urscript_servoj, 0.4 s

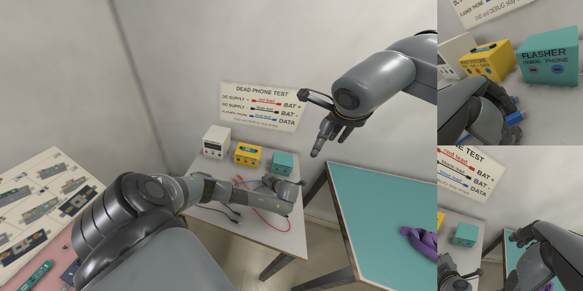R joints 101 35 -67 84 -110 88 -111, 558 88 424, 0 0 -100, 100 0 0, 96, tips 17 -13 122, 29 106 123, 6 107 125, -18 107 121. L joints 35 26 -60 72 2 -85 133, 637 195 18, 30 -1 -96, -33 -94 -10, 22, tips 17 -28 123, 25 -66 124, 6 -66 125, -13 -40 67. Torso joints 736. Base. Head 46 41. Camera 108 61 699, 53 55 -65, 72 -69 0
servoj([1.7626, 0.6187, -1.1761, 1.4592, -1.9247, 1.5284, -1.9396]) # right
rq_move(0) # right
set_thumb([0.017, -0.013, 0.122]) # right
set_index([0.029, 0.106, 0.123]) # right
set_middle([0.006, 0.107, 0.125]) # right
set_ring([-0.018, 0.107, 0.121]) # right
servoj([0.6180, 0.4581, -1.0554, 1.2629, 0.0298, -1.4850, 2.3267]) # left
rq_move(196) # left
set_thumb([0.017, -0.028, 0.123]) # left
set_index([0.025, -0.066, 0.124]) # left
set_middle([0.006, -0.066, 0.125]) # left
set_ring([-0.013, -0.040, 0.067]) # left
set_torso([0.736])
set_base([0.000, 0.000, 0.0000])
set_head([0.8054, 0.7080])

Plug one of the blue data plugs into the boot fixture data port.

servoj([0.6168, 0.4610, -1.0544, 1.2649, 0.0294, -1.4851, 2.3258]) # left
rq_move(225) # left
set_thumb([0.017, -0.032, 0.123]) # left
set_index([0.025, -0.060, 0.124]) # left
set_middle([0.006, -0.058, 0.125]) # left
set_base([0.000, 0.000, 0.0002])
